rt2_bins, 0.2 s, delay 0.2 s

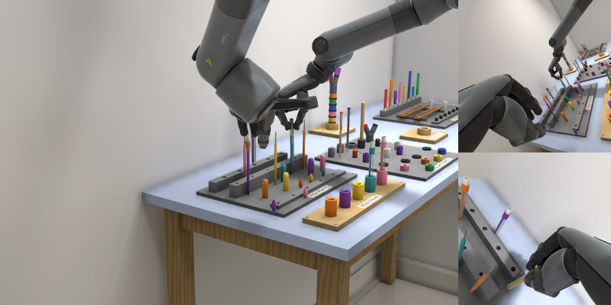R 650 -404 102, 1 0 -100, 97 23 1, 4, tips 17 36 124, 24 57 125, 6 57 125, -13 41 62. L 487 87 207, 17 -48 -86, -50 71 -50, 14, tips 17 -32 124, 25 -62 124, 6 -62 125, -14 -63 121. Camera -12 1062 491, 48 -83 -28, -87 -50 -1

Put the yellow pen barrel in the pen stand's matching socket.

0 127 128 156 128 128 128 255 128 128 128 128 128 128 128 128 128 128 129 127 128 128 128 128 128 128 218 128 128 128 128 128 128 128 128 128 128 128 128
